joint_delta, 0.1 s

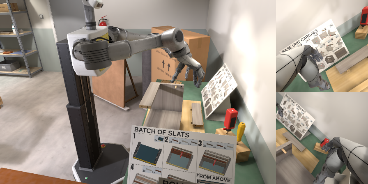R joints 81 77 -70 113 82 -69 48, 654 -296 1108, -18 0 -98, 97 17 -17, 104, tips 9 -10 133, 24 109 136, 6 112 136, -11 113 131. L joints 64 49 -66 102 49 -67 70, 727 136 951, -7 -12 -99, -100 6 6, 81, tips 11 -2 134, 25 -100 136, 6 -99 135, -11 -100 131. Torso joints 855. Base. Camera 626 -1209 1509, -20 87 -45, 98 21 -3

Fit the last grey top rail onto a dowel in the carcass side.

R500500500500501500500499t500500501i500503499m500500500r500500500 L470442488447423532535499t500500500i500500500m500500500r500500500 B500500500
